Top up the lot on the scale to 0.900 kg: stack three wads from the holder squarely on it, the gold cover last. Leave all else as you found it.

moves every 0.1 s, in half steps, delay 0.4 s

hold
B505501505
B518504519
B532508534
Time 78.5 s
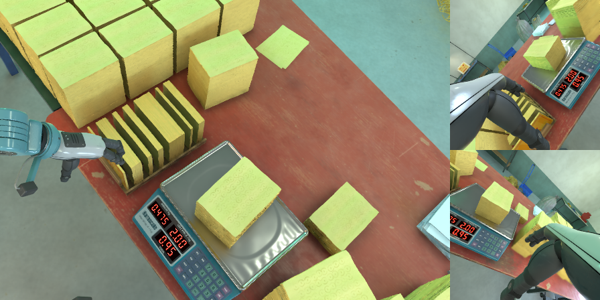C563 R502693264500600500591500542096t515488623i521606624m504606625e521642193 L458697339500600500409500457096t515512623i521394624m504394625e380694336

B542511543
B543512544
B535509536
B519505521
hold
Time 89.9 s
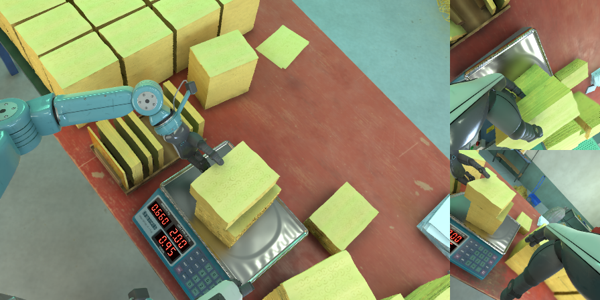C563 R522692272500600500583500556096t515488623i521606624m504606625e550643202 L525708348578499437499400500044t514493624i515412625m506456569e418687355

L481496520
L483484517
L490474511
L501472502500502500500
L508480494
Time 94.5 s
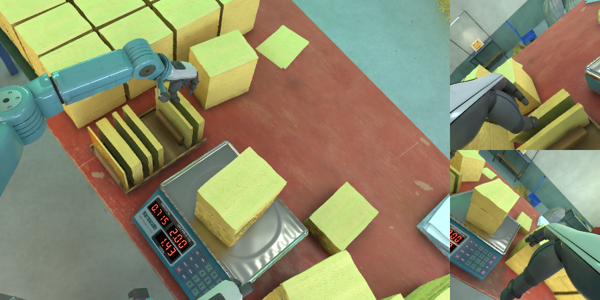C563 R522692272500600500583500556096t515488623i521606624m504606625e550643202 L503727409505600494424500435016t515475625i515431625m506457574e422679357

L500514500t500493500i500505500
hold
Lt500494500i500505500
Lt500499500i500503500
Lt501488496i502512496m500500499
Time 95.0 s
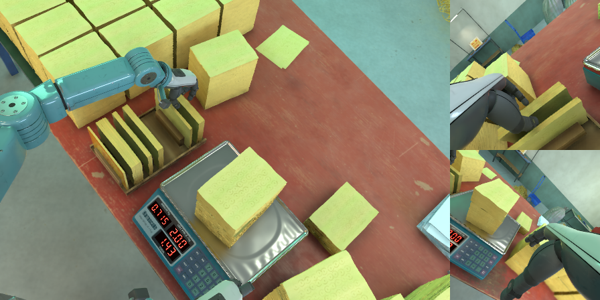C563 R522692272500600500583500556096t515488623i521606624m504606625e550643202 L504735409505600494424500435014t515474625i515432625m506457574e423682356

Lt502476491i504523491m500500497
L500498500t504467485i506531486
L500486500m500500497
L500470500501498502500m500500497
L500444500t503470486m500500497
L500420500i506529486m500500497
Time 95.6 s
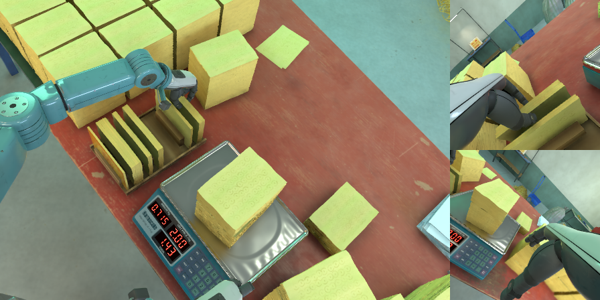C563 R522692272500600500583500556096t515488623i521606624m504606625e550643202 L504735409505600494424500435005t516467624i515438625m506457572e423682356

L498402501e496456506
L499394498m500500497
L497394497
L490402493496498502500
L475422483493490508500m500500497
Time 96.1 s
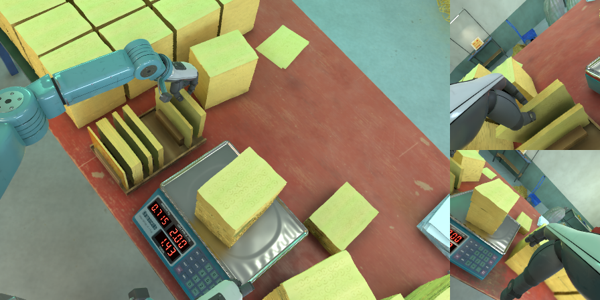C563 R522692272500600500583500556096t515488623i521606624m504606625e550643202 L504719409504600495424500435003t516465624i515438625m507456568e422675357

L458440471485482516500
L444456464476472524500
L439468460467462529500m500499499
L443474454459454530500
L450474448454450530500
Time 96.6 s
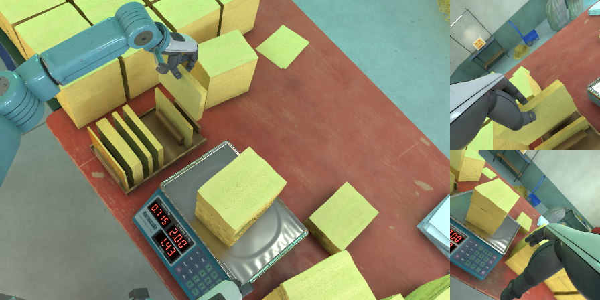C563 R522692272500600500583500556096t515488623i521606624m504606625e550643202 L498696405499599489429492430003t516465624i515438625m507456564e421666358

L462474443451450527500e529472491
L474474439448450522500e530476493
L491478438446450516500e524480491
L505482436446450512500e515482493
L521486431445448506500e503488501
